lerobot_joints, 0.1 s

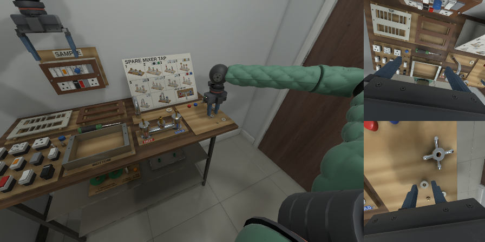R joints 112 74 -113 121 94 -86 45, 624 -424 879, 0 0 -100, 1 -100 0, 35. L joints 122 36 -104 86 -65 98 -132, 827 185 1176, 0 0 -100, 0 -100 0, 110. Torso joints 523. Base. Head -23 38. Camera 141 -36 1294, 72 -31 -62, -39 -92 0
{"right_j1.pos": 112.3, "right_j2.pos": 74.3, "right_j3.pos": -112.8, "right_j4.pos": 121.4, "right_j5.pos": 94.1, "right_j6.pos": -85.7, "right_j7.pos": 45.0, "right_grip.pos": 32, "left_j1.pos": 122.1, "left_j2.pos": 36.1, "left_j3.pos": -103.8, "left_j4.pos": 85.7, "left_j5.pos": -65.1, "left_j6.pos": 97.5, "left_j7.pos": -131.8, "left_grip.pos": 100, "t1.pos": 522.6, "forward.pos": 0.0, "left.pos": 0.0, "turn_left.pos": 0.0, "pan.pos": -23.0, "tilt.pos": 38.0}

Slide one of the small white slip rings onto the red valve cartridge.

{"right_j1.pos": 111.4, "right_j2.pos": 74.2, "right_j3.pos": -112.9, "right_j4.pos": 121.5, "right_j5.pos": 93.3, "right_j6.pos": -84.9, "right_j7.pos": 45.1, "right_grip.pos": 32, "left_j1.pos": 122.1, "left_j2.pos": 36.1, "left_j3.pos": -103.8, "left_j4.pos": 85.8, "left_j5.pos": -65.1, "left_j6.pos": 97.5, "left_j7.pos": -131.8, "left_grip.pos": 100, "t1.pos": 522.7, "forward.pos": 0.1, "left.pos": -0.1, "turn_left.pos": 0.0, "pan.pos": -23.0, "tilt.pos": 38.0}
